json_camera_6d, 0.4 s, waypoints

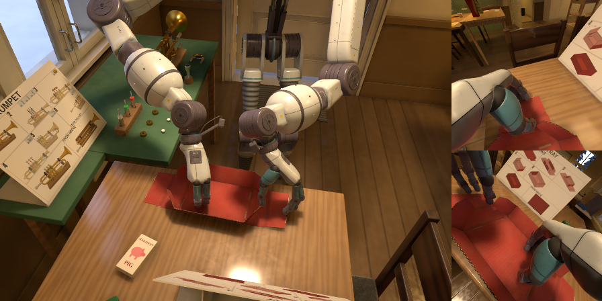R -77 133 1060, -2 73 69, 13 68 -72, 51, tips 21 22 153, 30 92 155, 6 93 154. L 148 161 999, -24 91 35, -97 -26 0, 56, tips 21 -23 153, 30 -93 154, 5 -105 156. Camera 1591, 1 -72 -69
{"right": {"position": [-0.077, 0.133, 1.060], "rotation": [0.991, -0.076, 0.106, 0.129, 0.681, -0.720], "gripper": 0.051, "thumb": [0.021, 0.022, 0.153], "index": [0.030, 0.092, 0.155], "middle": [0.006, 0.093, 0.154]}, "left": {"position": [0.148, 0.161, 0.999], "rotation": [-0.093, 0.338, -0.937, -0.966, -0.257, 0.003], "gripper": 0.056, "thumb": [0.021, -0.023, 0.153], "index": [0.030, -0.093, 0.154], "middle": [0.005, -0.105, 0.156]}}

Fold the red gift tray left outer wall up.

{"right": {"position": [-0.078, 0.141, 1.072], "rotation": [0.992, -0.070, 0.107, 0.126, 0.681, -0.721], "gripper": 0.053, "thumb": [0.023, 0.021, 0.154], "index": [0.030, 0.096, 0.155], "middle": [0.006, 0.093, 0.154]}, "left": {"position": [0.132, 0.142, 0.986], "rotation": [-0.088, 0.345, -0.935, -0.964, -0.266, -0.007], "gripper": 0.044, "thumb": [0.022, -0.022, 0.153], "index": [0.030, -0.093, 0.154], "middle": [0.005, -0.081, 0.151]}}
